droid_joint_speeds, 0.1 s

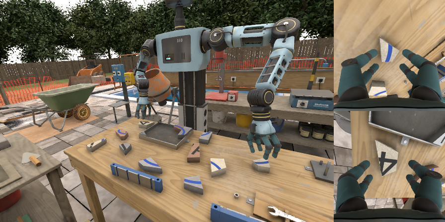R joints -36 51 -23 140 13 -76 35, 223 -217 85, 17 2 -99, 95 26 17, 80, tips 19 -48 131, 19 48 131, -19 48 131, -19 -48 131. L joints 21 93 -69 106 -123 40 80, 315 501 75, 14 16 -98, 68 70 22, 51, tips 19 34 131, 19 -32 131, -19 -32 130, -19 32 131. Torso joints 839. Base. Camera 943 489 458, -77 -54 -33, -55 83 -7

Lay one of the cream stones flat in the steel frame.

[-0.01, 0.01, 0.01, 0.00, 0.00, 0.01, 0.00, 0.28, 0.000, 0.000, 0.000, 0.000, 0.000, 0.000, 0.000, 0.000, 0.000, 0.000, 0.000, 0.000, 0.03, -0.33, 0.06, -0.53, 0.56, 0.20, -0.65, 0.56, 0.000, 0.000, 0.000, 0.000, -0.054, -0.002, 0.000, -0.053, -0.002, 0.000, 0.053, -0.002, 0.000, 0.000, 0.000, 0.00]
